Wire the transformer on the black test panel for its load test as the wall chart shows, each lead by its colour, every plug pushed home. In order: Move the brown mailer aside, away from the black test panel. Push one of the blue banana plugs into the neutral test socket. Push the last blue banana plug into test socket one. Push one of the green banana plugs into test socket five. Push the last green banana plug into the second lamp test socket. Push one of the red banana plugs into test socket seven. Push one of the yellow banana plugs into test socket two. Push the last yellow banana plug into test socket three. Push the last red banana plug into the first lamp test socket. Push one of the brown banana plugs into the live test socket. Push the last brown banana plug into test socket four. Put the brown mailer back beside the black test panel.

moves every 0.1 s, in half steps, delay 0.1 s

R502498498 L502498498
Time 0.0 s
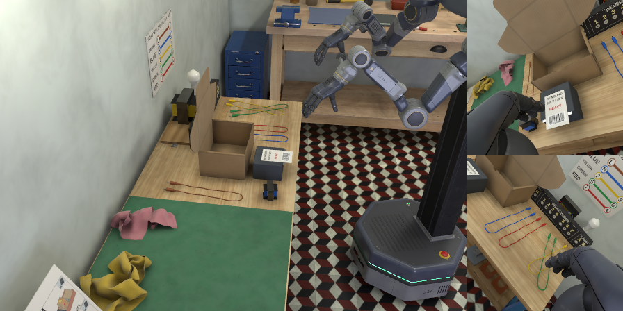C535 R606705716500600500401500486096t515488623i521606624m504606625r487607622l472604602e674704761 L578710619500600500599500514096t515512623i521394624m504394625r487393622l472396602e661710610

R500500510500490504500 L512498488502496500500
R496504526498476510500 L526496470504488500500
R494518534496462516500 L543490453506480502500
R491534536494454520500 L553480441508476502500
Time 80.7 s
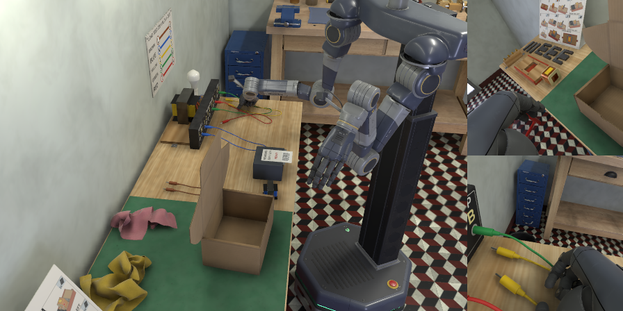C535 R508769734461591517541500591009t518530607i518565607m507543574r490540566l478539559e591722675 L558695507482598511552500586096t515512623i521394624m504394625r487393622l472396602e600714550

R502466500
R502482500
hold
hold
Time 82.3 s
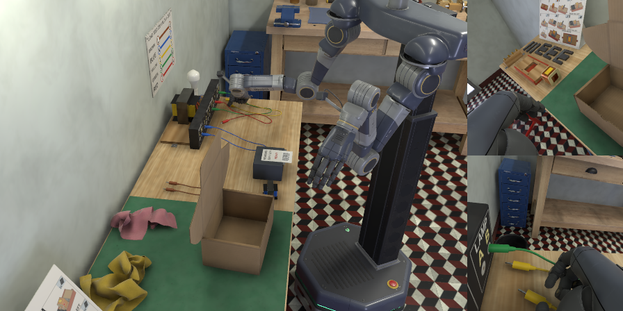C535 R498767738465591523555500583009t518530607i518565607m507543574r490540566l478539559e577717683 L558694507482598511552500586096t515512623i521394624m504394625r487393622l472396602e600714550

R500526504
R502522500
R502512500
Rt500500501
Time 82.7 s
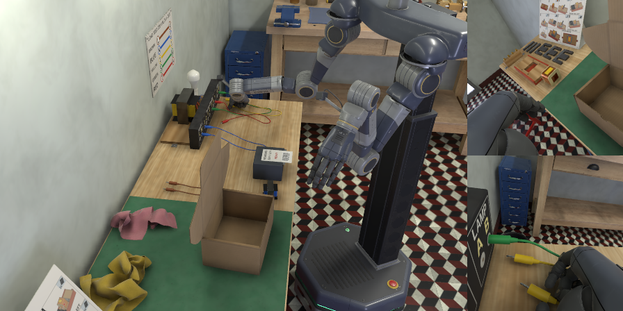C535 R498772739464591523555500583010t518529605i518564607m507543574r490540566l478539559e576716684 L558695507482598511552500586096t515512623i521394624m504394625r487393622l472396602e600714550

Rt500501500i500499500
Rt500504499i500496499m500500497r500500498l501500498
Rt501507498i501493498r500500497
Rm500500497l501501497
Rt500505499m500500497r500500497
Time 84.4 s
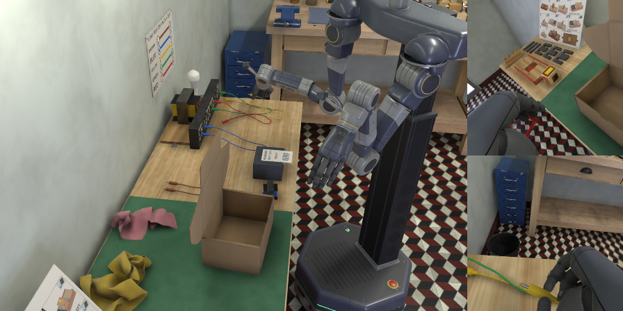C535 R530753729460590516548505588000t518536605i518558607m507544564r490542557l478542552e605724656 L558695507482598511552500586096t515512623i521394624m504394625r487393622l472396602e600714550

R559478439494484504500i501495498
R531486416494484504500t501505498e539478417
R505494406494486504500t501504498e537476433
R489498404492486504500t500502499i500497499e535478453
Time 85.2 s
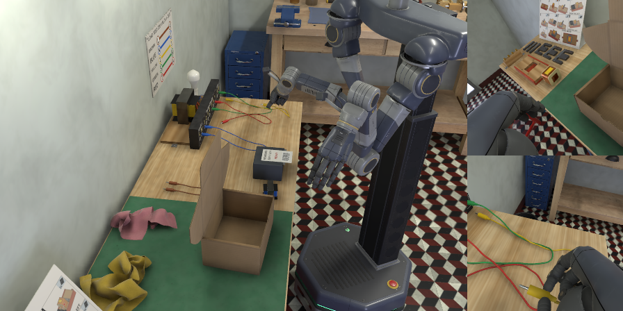C535 R536749692454589497526517595001t517536606i518558608m507544564r490542557l479541552e622715631 L558695507482598511552500586096t515512623i521394624m504394625r487393622l472396602e600714550

R439514443492484502500
R416522475492484502500
R406524497490484502500t501503498
R404524509490486502500t501504498i501497498m500500499
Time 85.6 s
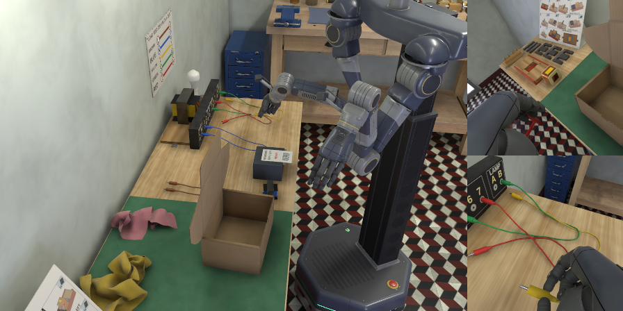C535 R524752680453588488515521596001t517536606i518558608m507544566r490542559l479541553e618720640 L558695507482598512552500586096t515512623i521394624m504394625r487393622l472396602e600714550

R406526511494490502500i501496498m500500498r500501499l500500499
R408524511t501505498i501495498m500500497r500501498
R410522511l500501498
R416520509i501495497e413480595
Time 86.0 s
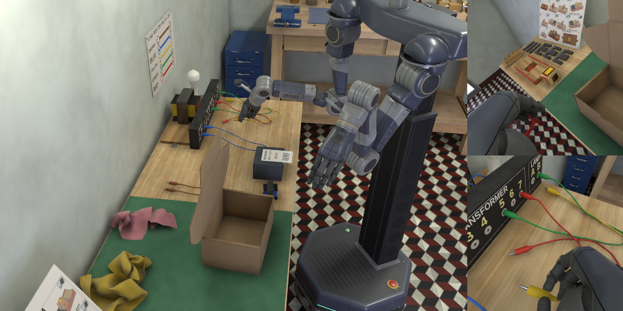C535 R500759682454587481508526596000t518536606i519558608m507544564r490542557l478541552e596723671 L558695507482598511552500586096t515512623i521394624m504394625r487393622l472396602e600714550

R428516507t501506497i501494497m500501499r500501499
R442512505
R458508503
R474506502
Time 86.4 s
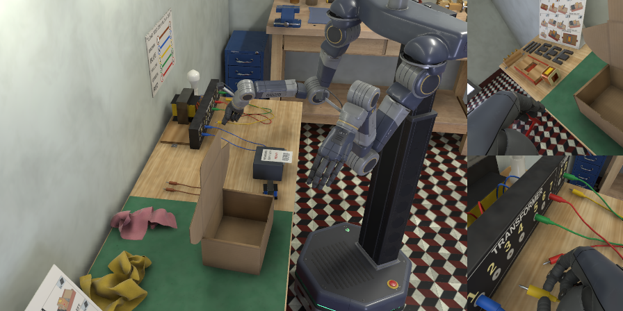C535 R486762683454587481508526596000t518536606i519558608m507545563r490543556l478542551e585720680 L558695507482598511552500586096t515512623i521394624m504394625r487393622l472396602e600714550

R488502502t501505498i501495498
Rt500503499i500497499
R502498500t500502499i500498499m500499502r500499501l500499501
Rr500499502l500499502
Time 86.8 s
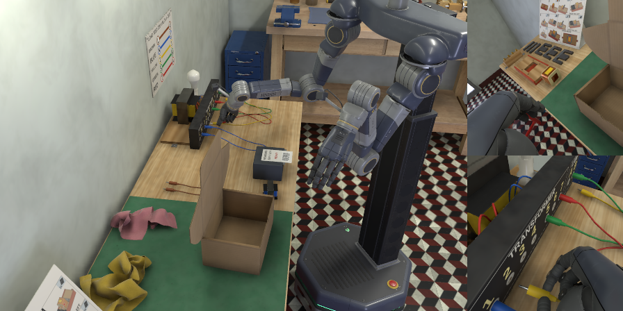C535 R482763683454586480508526596001t518536606i519558608m507545563r490543556l478542551e581718681 L558695507482598511552500586096t515512623i521394624m504394625r487393622l472396602e600714550

R502498500500502500500m500499503
R496498500500512496500r500499502
R488498502498520492500
R486498502498514494500
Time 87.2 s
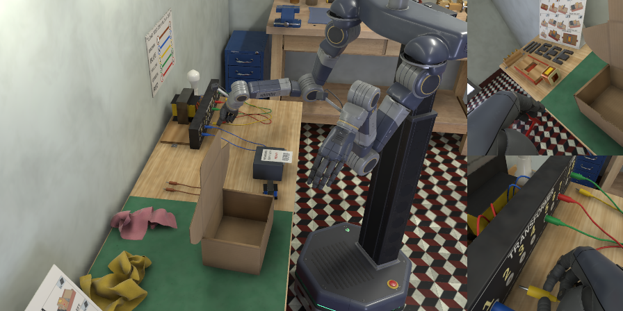C535 R481763683454587483514526596000t518536606i518559608m507544566r490542559l478541553e576717682 L558695507482598511552500586096t515512623i521394624m504394625r487393622l472396602e600714550

R488498502
R490496502
R490496502500500500500
hold
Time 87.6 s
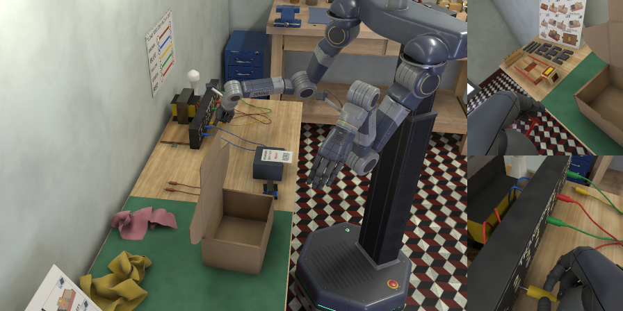C535 R478763684456588484519526595000t518536606i518559608m507544566r490541559l478541553e573715682 L558695507482598511552500586096t515512623i521394624m504394625r487393622l472396602e600714550

Ri500497498m500500501l501500501
hold
hold
R516498498t501503499
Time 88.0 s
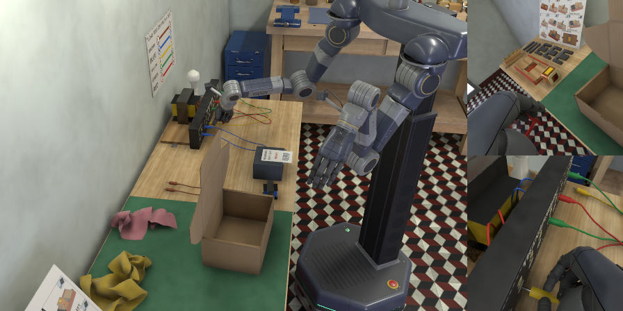C535 R477763684456588484519526595000t517536606i518559608m507544567r490541559l479541554e572715682 L558695507482598511552500586096t515512623i521394624m504394625r487393622l472396602e600714550

R528498494t501504499i501496498m500500499r499501499l500500499
R524500494t501502499i501497499
hold
Ri500497499
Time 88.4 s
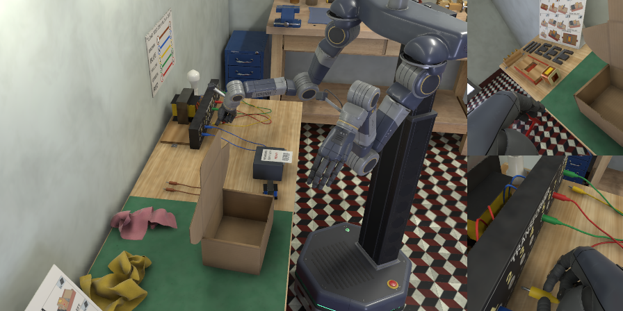C535 R481763683455588484519526595000t518536606i519558608m507544566r490542559l478541553e576717682 L558695507482598511552500586096t515512623i521394624m504394625r487393622l472396602e600714550

Rm500500501r500500501l501500501
hold
hold
R502498502
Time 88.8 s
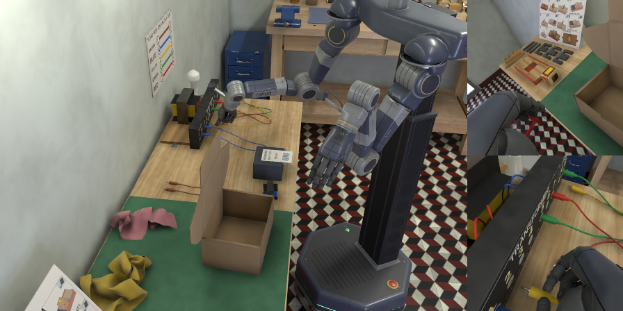C535 R481763683456588484519526595001t518536606i518558608m507544567r490542559l479541554e575717682 L558695507482598511552500586096t515512623i521394624m504394625r487393622l472396602e600714550

hold
hold
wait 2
R496496502502498504500
R490494504502496508500
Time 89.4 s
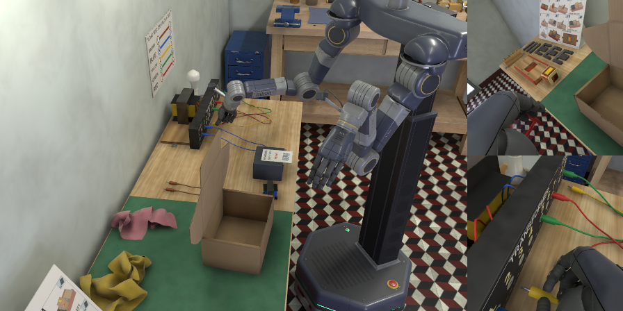C535 R481763684455588484518526595001t518536606i518558608m507544567r490542560l479541554e576717682 L558695507482598511552500586096t515512623i521394624m504394625r487393622l472396602e600714550

R488494502
R490496502
R490498502e484490510
R490498502
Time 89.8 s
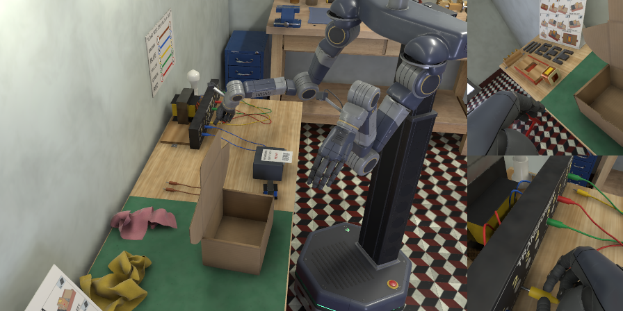C535 R478763684453587484516526595001t518536606i518558608m507544567r490542560l479541554e574716683 L558695507482598511552500586096t515512623i521394624m504394625r487393622l472396602e600714550

R494498502
hold
hold
hold
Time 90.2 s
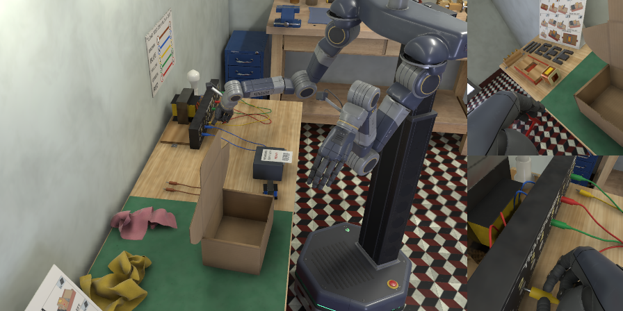C535 R477763684453587484516526595001t518536606i518558608m507544567r490542560l479541554e573715683 L558695507482598511552500586096t515512623i521394624m504394625r487393622l472396602e600714550

hold
R500498500t500504498i501496498r500499500
R498498500t500508496i501493496
R492498500t501512494i502489494m500500499r500500499l500500499
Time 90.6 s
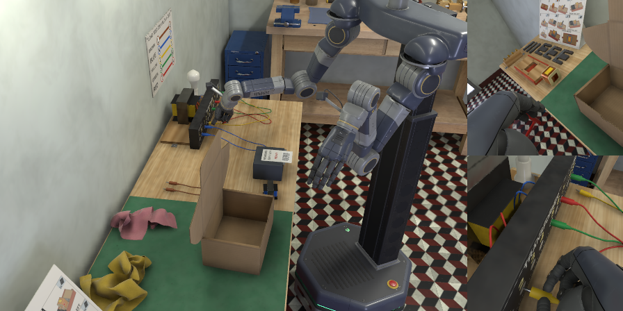C535 R477763684453587484516526595001t518536606i518558608m507544567r490542560l479541554e573715683 L558695507482598511552500586096t515512623i521394624m504394625r487393622l472396602e600714550

R486498500t502513493i503488493m500501498r500501498l500500498
R482496500t503515492i503486491m500500497r500501497
R480496498t503517490i502483489m500500497l500501498
R478496496t504518489i500481487m500500498r500501498
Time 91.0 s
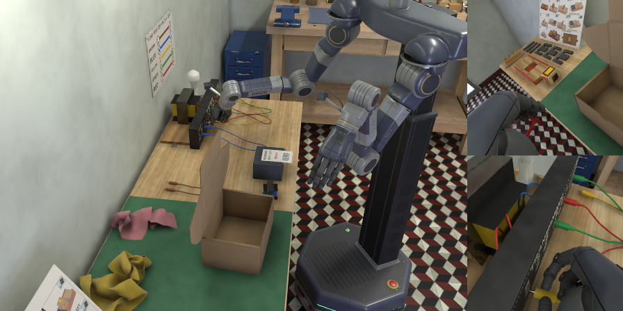C535 R475763685453587485517526595000t516537606i522559608m507545565r490542558l478541552e570714683 L558695507482598511552500586096t515512623i521394624m504394625r487393622l472396602e600714550

R480496496t505521487i503479485
R482496496t506522485i504477483
R482494496
R484494498
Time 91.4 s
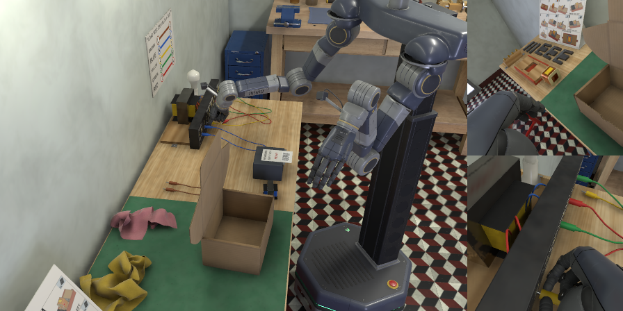C535 R472763685453587484517526595000t515538605i518559608m507545563r490543556l478542551e567712683 L558694507482598511552500586096t515512623i521394624m504394625r487393622l472396602e600714550

hold
hold
R494496500t503512494i503487493
R502498500t500499500i500499500
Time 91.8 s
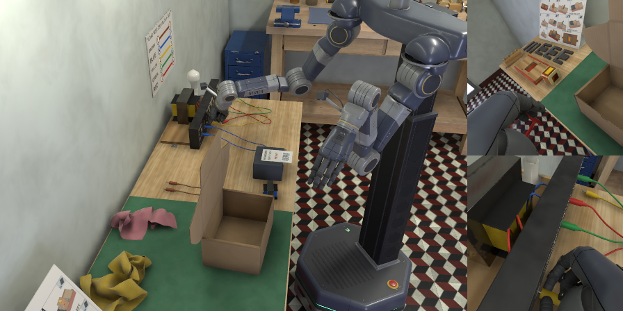C535 R472763684453587485517526595000t516538605i518559608m507545563r490543556l478542551e567712683 L558695507482598511552500586096t515512623i521394624m504394625r487393622l472396602e600714550

R500500500t500498500i499501500
R500500498t500496501i497503499
Rt500497501i499503500
R506500498i499502500
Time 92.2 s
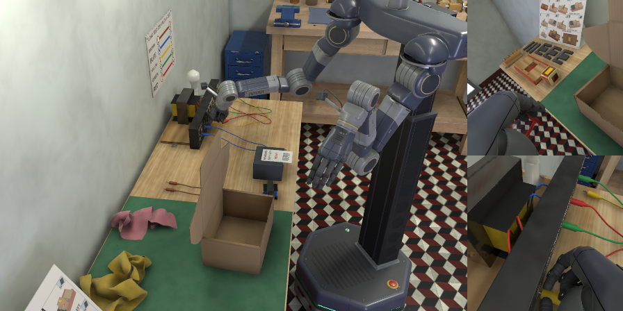C535 R471763685453587484516526595002t516536606i518561608m507545563r490543556l478542551e568713683 L558695507482598511552500586096t515512623i521394624m504394625r487393622l472396602e600714550

R526500496t500499499i499501500
R544502497
R534502496
Rt500499500m500499504r500499502l500499501
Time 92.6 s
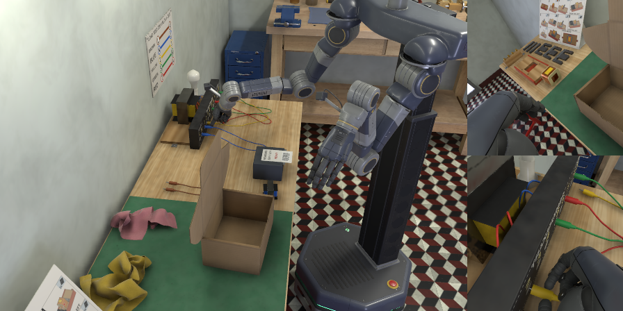C535 R477764684453587484516526595005t516534605i518563608m507545563r490543556l478542551e574716682 L558695507482598511552500586096t515512623i521394624m504394625r487393622l472396602e600714550

Rt501498501m500499507r500500504l500500503
Rm500498507r500499504l500499504
R502498500m500500506r500498507l501497504
Rt501499500m499500504r500498505l501498505
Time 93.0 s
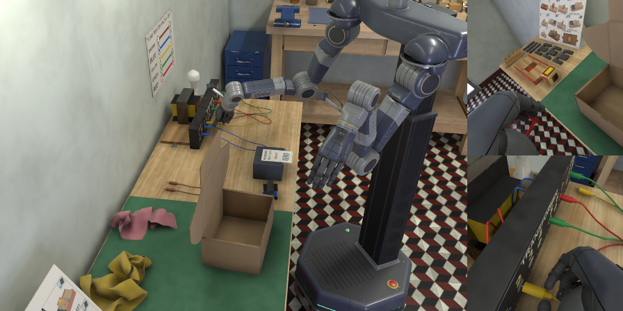C535 R477764684453587484516526595005t516533606i518563608m507543569r490542560l478541554e574716682 L558695507482598511552500586096t515512623i521394624m504394625r487393622l472396602e600714550

Rt501505500i501494499m499501504r500499505l501499505
hold
Rt501504501i501495500l500500501
Rt500501500i500495500
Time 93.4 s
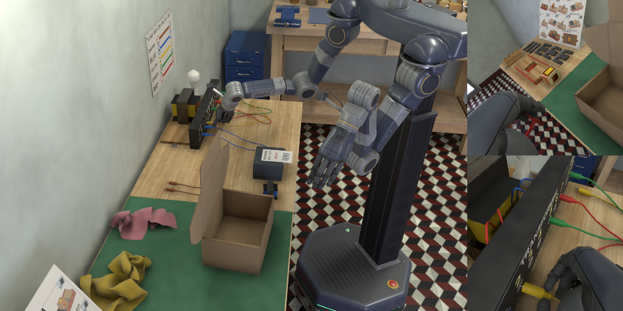C535 R478764684453587484516526595001t517536606i518559608m506543574r490540566l479539560e574716682 L558695507482598511552500586096t515512623i521394624m504394625r487393622l472396602e600714550

Rt500496500i500499500
Rt501501497i501495497m500500498r500500499l500500499
Rt501507495i502492494m500500497r500500497l501500497
Rt501511494i502489493m500500497
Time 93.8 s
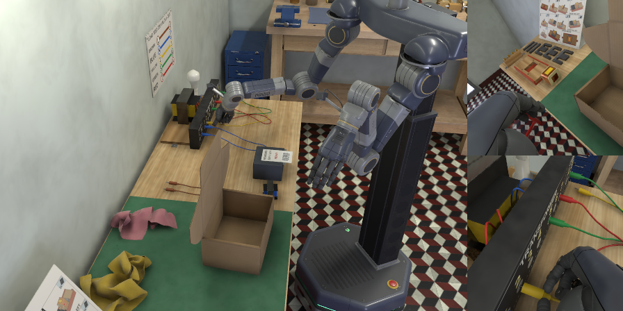C535 R478764684453587484516526595001t518535606i519557608m506544574r490540566l478539559e574716682 L558695507482598511552500586096t515512623i521394624m504394625r487393622l472396602e600714550

Rt501509496i502491495m500500497r500500497l501501497
Rt500507497i501493496m500500497r500500497l501501497
R496498500m500500497
R488496500t500508496i501491495m500500497r500500497l500500498
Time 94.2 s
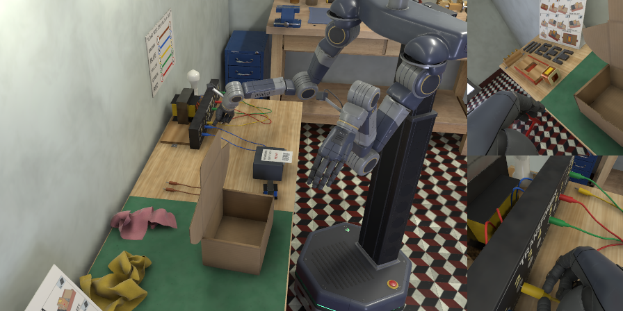C535 R478764684453587484516526595000t518536606i519557607m506544569r490540561l479540555e574716682 L558695507482598511552500586096t515512623i521394624m504394625r487393622l472396602e600714550

R480496500i502492496m500500497r500500497l500500498
R474496498t503509496i502490495m500500497l500500498
R472494500t504510495i502488494m500500497r500501497l500501498
R470494500t505512494i502487492m500500497
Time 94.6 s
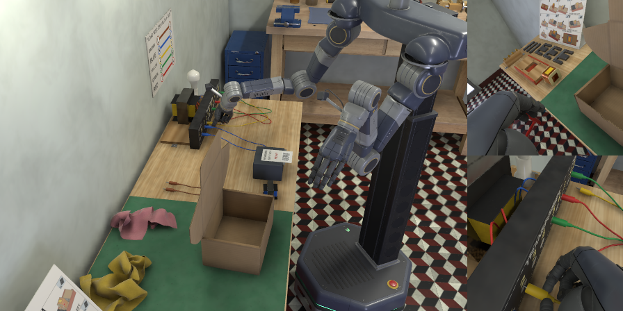C535 R476764684453587484517526595000t514536605i519557608m506544566r490540559l479540553e571715682 L559694507481598511552500586096t515512623i521394624m504394625r487393622l472396602e600714550

R472496500t506513494i502485491m500501498e478486508
R478498498t506514493i501483488r499501499l500501499
R480496498i501483489m500501499
Rr499502499
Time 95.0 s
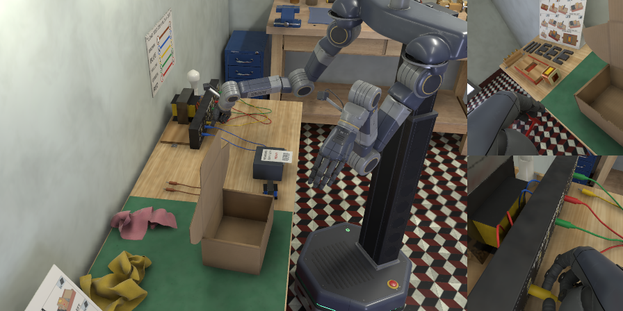C535 R474763684453587485518526595000t512537603i520558608m506544563r490541557l478541551e569713683 L559694507481598511552500586096t515512623i521394624m504394625r487393622l472396602e600714550

hold
hold
R494498500t504507497i501491495
R502500504t501500500i500499500r500499500
R502502502t500499500i500501500
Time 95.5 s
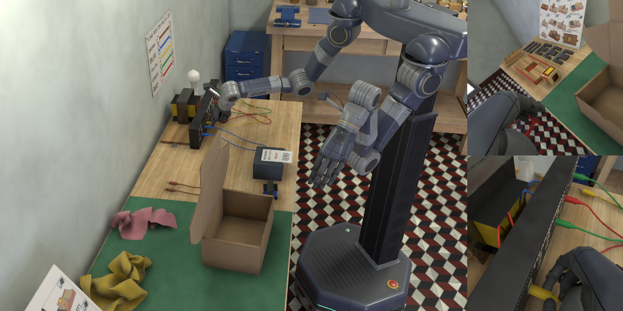C535 R474763684453587484517526595000t512537604i519558608m506545563r490543556l478542551e571714683 L558695507482598511552500586096t515512623i521394624m504394625r487393622l472396602e600714550

R502500500t499497501i500503500
Rt500495502i500504500
R502498502t501491501i499509499m500499503r500499502l500499501
R512478500t502484502i498516499m500499507r500499506l501497503
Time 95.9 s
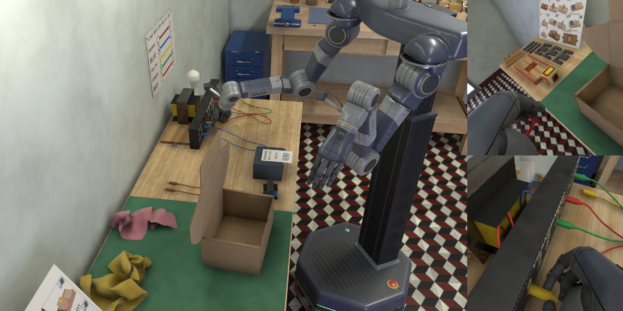C535 R474763684453587484516526595005t511533605i519562608m506545563r490542556l478542551e571714683 L558695507482598511552500586096t515512623i521394624m504394625r487393622l472396602e600714550

R524458502t502481505i497516501m500498507r500500505l501498505
R542452515502496498500t503488503m500499507r500499503
R556456533502492494500m500500505r500500502l500500502
R551470559502490492500r500500503l500500502e542508517
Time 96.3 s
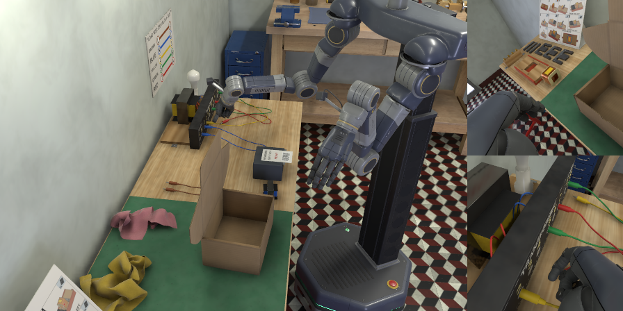C535 R481755687454587484514525596031t514515609i516579609m506543571r490541561l479539556e578717684 L558695507482598511552500586096t515512623i521394624m504394625r487393622l472396602e600714550

R537484581502488492500t501500500m500501502r500501503
R525492594502486490500r500500502
R521498596504486490500r500500502l500500502
R519498596504488492500
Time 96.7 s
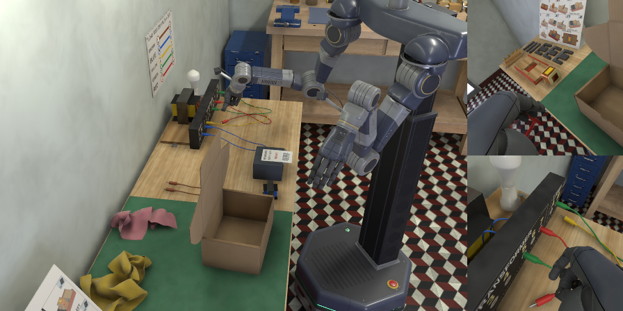C535 R488752705462591481507523597032t515515608i516579609m506544574r490541564l478539557e584716689 L558695507482598511552500586096t515512623i521394624m504394625r487393622l472396602e600714550

R519498596504488492500r500499501e507484536
R521498596504488492500r500499501l501500501e505480540
R521498596504488490500
R519500594504488492500
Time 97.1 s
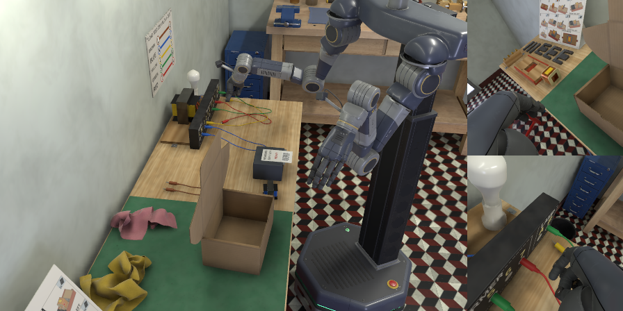C535 R493753726470593481499520598032t515515608i516579609m506544574r490540566l479539559e585713696 L558695507482598511552500586096t515512623i521394624m504394625r487393622l472396602e600714550

R519502588504488492500
R517512574504492494500
R515520560504496498500
R511526540502498500500
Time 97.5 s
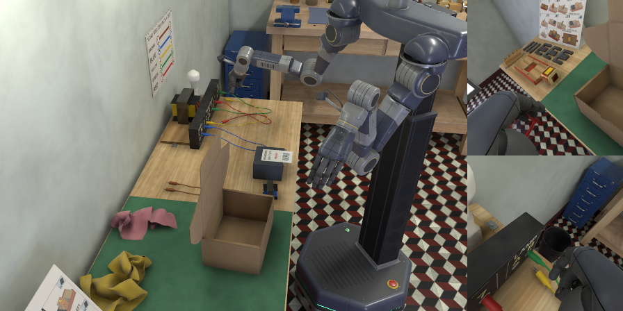C535 R496755745477595481493518598032t515515608i516579609m506544574r490540566l479539559e585709702 L558695508482598511552500586096t515512623i521394624m504394625r487393622l472396602e600714550

R510526522e502494508
R506516510
hold
hold
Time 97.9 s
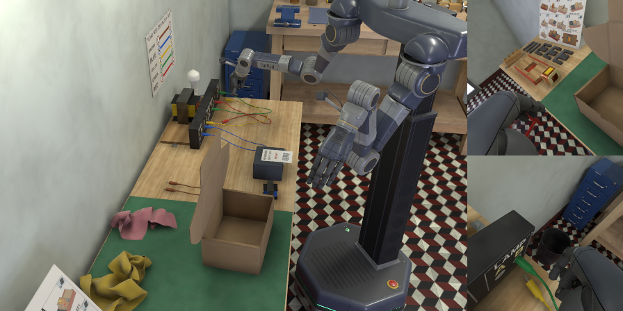C535 R497760750477595481492517598032t515515608i516579609m506544574r490540566l479539559e585708703 L558695507482598511552500586096t515512623i521394624m504394625r487393622l472396602e600714550

hold
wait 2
R502496498
hold
hold
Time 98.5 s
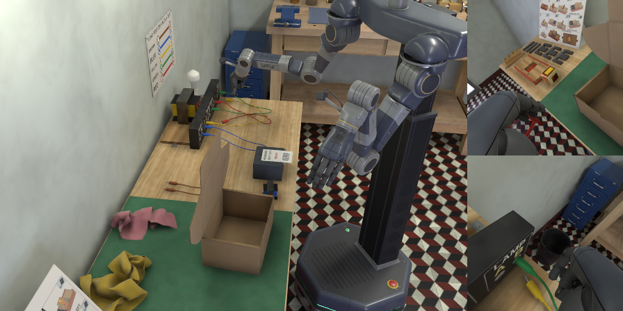C535 R497759749477595481492517598032t515515608i516579609m506544574r490540566l479539559e585708703 L558695507482598511552500586096t515512623i521394624m504394625r487393622l472396602e600714550

R502498498
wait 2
R502516498
R504536498
R504540498
R502534498
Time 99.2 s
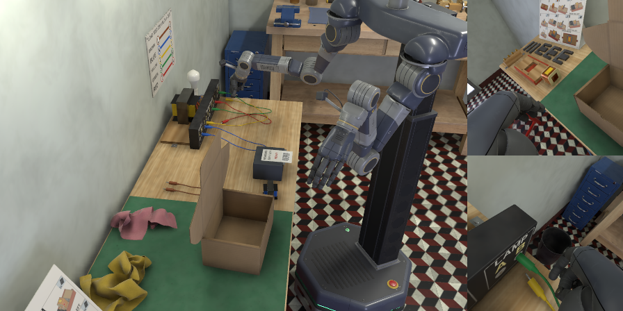C535 R497765749477595481492517598032t515515608i516579609m506544574r490540566l479539559e585709701 L558695507482598511552500586096t515512623i521394624m504394625r487393622l472396602e600714550

R502524498
R502514496
R502506488
R502500478
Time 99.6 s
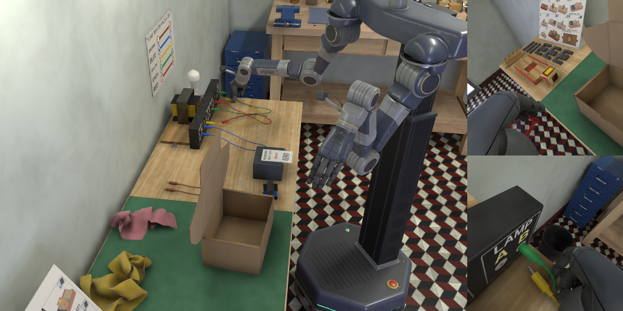C535 R497770749477595481492517598032t515515608i516579609m506544574r490540566l479539559e584710700 L558695507482598511552500586096t515512623i521394624m504394625r487393622l472396602e600714550

R502498474
R502498472
R502498472
R502498472
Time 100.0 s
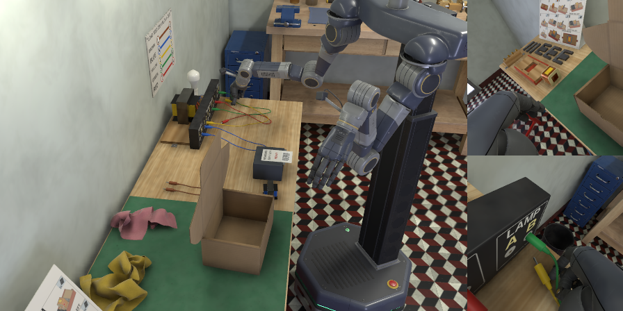C535 R497770743477595482492517598032t515515608i516579609m506544574r490540566l479539559e586712697 L558695507482598511552500586096t515512623i521394624m504394625r487393622l472396602e600714550

R500498472
R500496476
R502494486
R502486498e502496508
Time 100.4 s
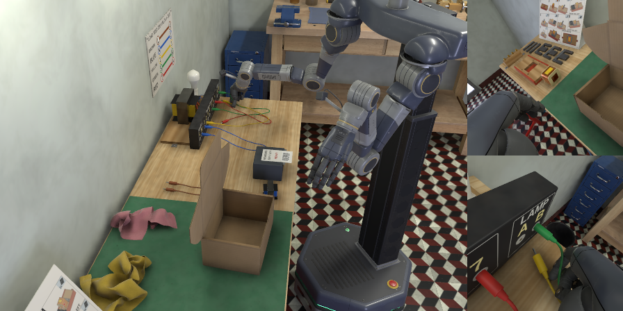C535 R497769738477595482492517598032t515515608i515579609m506544574r490540566l479539559e587713695 L558695507482598511552500586096t515512623i521394624m504394625r487393622l472396602e600714550

R502454502e502492516
R502428502
R502446500
hold
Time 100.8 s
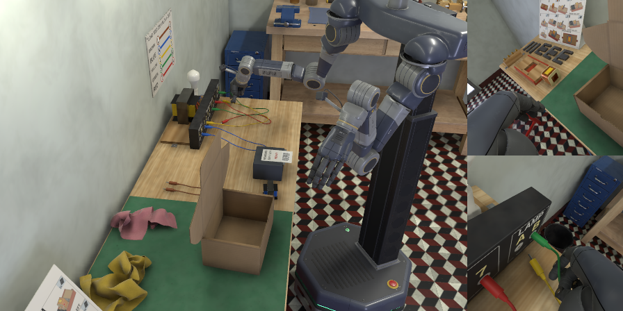C535 R497761738476595481492517598032t515515608i515580609m506544574r490540566l479539559e587712697 L558695508482598511552500586096t515512623i521394624m504394625r487393622l472396602e600714550

hold
hold
R500500506504512504500t501503498i501496498
R500504514508524508500t502511498i502488499
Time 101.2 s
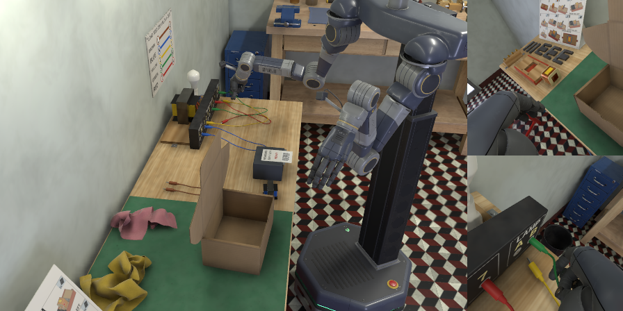C535 R497759739476595482493517598032t515515608i516579609m506544574r490540566l479539559e587712697 L558695507482598511552500586096t515512623i521394624m504394625r487393622l472396602e600714550

R500506516510528508500t502511498
R500508516510530508500t501510500i501492500
R500508516510530508500t500504499i500496498m500500499r500500499l500500499
R500508514510528508500t499495500i500497500m500499500r500500499l500500501
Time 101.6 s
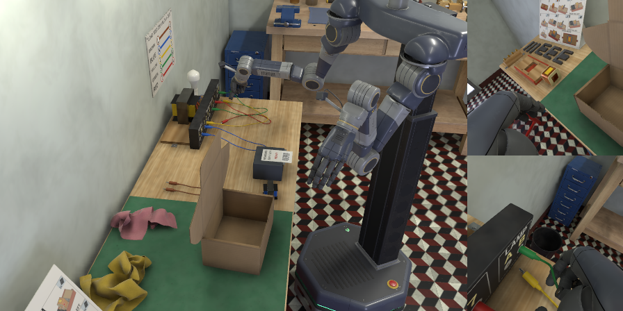C535 R496760743467594495514510598014t517527607i517567608m506544574r490540566l479539559e585713695 L558695507482598511552500586096t515512623i521394624m504394625r487393622l472396602e600714550

R500508514510528506500t500499500r500501500
R500508514510530506500t500501500m500500501r500500501l500500501
R498510512512530506500
R496512510512528506500t500503499i500498499e472488506
